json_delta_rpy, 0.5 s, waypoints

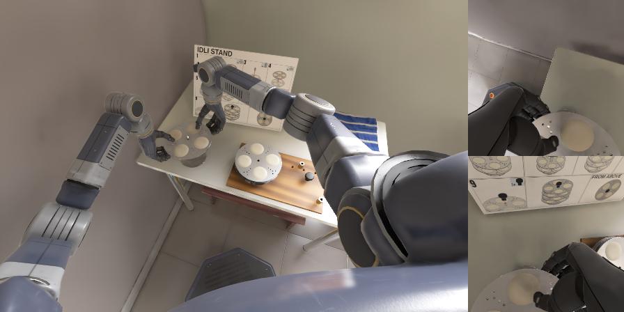R 609 -71 126, -14 66 -73, 16 -72 -68, 26, tips 15 26 125, 21 67 125, 4 67 125, -13 67 122, -28 70 109. L 571 66 125, 23 -64 -73, 23 -70 68, 26, tips 15 -26 125, 21 -67 125, 4 -67 125, -12 -68 121, -28 -70 109. Base. Camera 101 -22 710, 50 -17 -85, -32 -95 0

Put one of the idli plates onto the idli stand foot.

{"right": {"position": {"x": 0.6, "y": -0.3, "z": -69.5}, "rotation": {"roll": -0.2, "pitch": -0.7, "yaw": 0.0}, "grip": 0.26, "thumb": {"thumb_x": 0.0, "thumb_y": 0.1, "thumb_z": 0.0}, "index": {"index_x": -0.1, "index_y": -0.3, "index_z": -0.2}, "middle": {"middle_x": 0.0, "middle_y": -0.1, "middle_z": 0.0}, "ring": {"ring_x": 1.0, "ring_y": 0.0, "ring_z": 0.0}, "little": {"little_x": 0.1, "little_y": -0.4, "little_z": 0.1}}, "left": {"position": {"x": -0.2, "y": 0.1, "z": -69.2}, "rotation": {"roll": -0.1, "pitch": -0.5, "yaw": 0.0}, "grip": 0.26, "thumb": {"thumb_x": 0.0, "thumb_y": -0.1, "thumb_z": 0.0}, "index": {"index_x": -1.0, "index_y": 1.0, "index_z": 0.0}, "middle": {"middle_x": 0.0, "middle_y": 0.1, "middle_z": 0.0}, "ring": {"ring_x": 0.0, "ring_y": -0.1, "ring_z": 0.4}, "little": {"little_x": 0.1, "little_y": 0.4, "little_z": 0.1}}}
